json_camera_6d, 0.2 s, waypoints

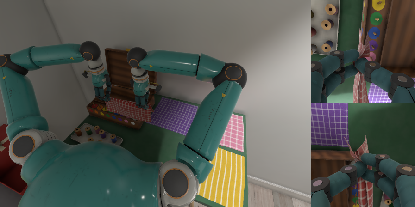R -49 4 702, 5 68 73, -32 71 -63, 0, tips 0 -4 143, 12 6 146, -12 3 144. L -230 -36 749, 5 67 74, 32 -71 62, 0, tips 0 -2 143, 12 -13 145, -12 -13 145. Base. Camera 1479, -3 -73 -68
{"right": {"position": [-0.049, 0.004, 0.702], "rotation": [0.947, 0.196, -0.253, -0.316, 0.707, -0.633], "gripper": 0.000, "thumb": [0.000, -0.004, 0.143], "index": [0.012, 0.006, 0.146], "middle": [-0.012, 0.003, 0.144]}, "left": {"position": [-0.230, -0.036, 0.749], "rotation": [-0.945, -0.209, 0.250, 0.322, -0.714, 0.621], "gripper": 0.000, "thumb": [0.000, -0.002, 0.143], "index": [0.012, -0.013, 0.145], "middle": [-0.012, -0.013, 0.145]}, "base": [0.000, 0.000, 0.000]}

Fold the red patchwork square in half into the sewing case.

{"right": {"position": [-0.049, 0.004, 0.702], "rotation": [0.947, 0.196, -0.253, -0.315, 0.706, -0.634], "gripper": 0.000, "thumb": [0.000, 0.016, 0.130], "index": [0.012, -0.013, 0.136], "middle": [-0.012, -0.012, 0.136]}, "left": {"position": [-0.230, -0.036, 0.748], "rotation": [-0.945, -0.209, 0.250, 0.322, -0.714, 0.621], "gripper": 0.000, "thumb": [0.000, -0.023, 0.129], "index": [0.012, 0.004, 0.137], "middle": [-0.012, 0.006, 0.137]}, "base": [0.000, 0.000, 0.000]}
